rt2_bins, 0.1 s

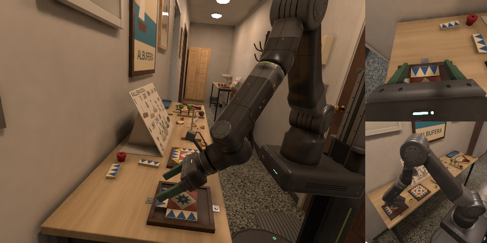R 592 268 54, 77 -3 -63, -5 -100 -1, 89. Camera 560 724 389, 0 -96 -29, -100 -3 9

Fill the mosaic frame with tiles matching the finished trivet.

0 134 114 133 129 126 126 142
